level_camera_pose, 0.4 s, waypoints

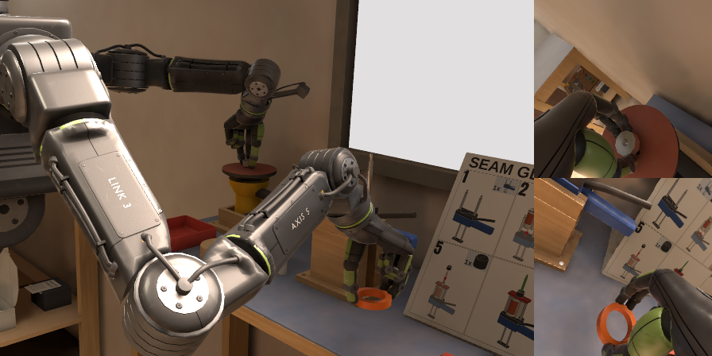R 173 382 864, 1 100 0, 87 0 49, 50, tips 16 11 125, 24 76 125, 6 77 125, -10 43 56, -22 42 51. L -29 300 1382, 1 100 0, 38 0 -92, 23, tips 13 -27 124, 24 -65 125, 6 -64 125, -10 -42 56, -22 -41 51. Base. Camera 465, 1 24 97, 100 -4 0
R543595466501600500587500549050t500500500i500500500m500500500r500500500l500500500 L493575595501600500538500408023t500500500i500500500m500500500r500500500l500500500 B500500500

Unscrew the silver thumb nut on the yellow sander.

R543595466501600500587500549035t501514499i499493499m500493499 L493575595500600501557500418030t500505500i500496500m500496500r500501500l501501501
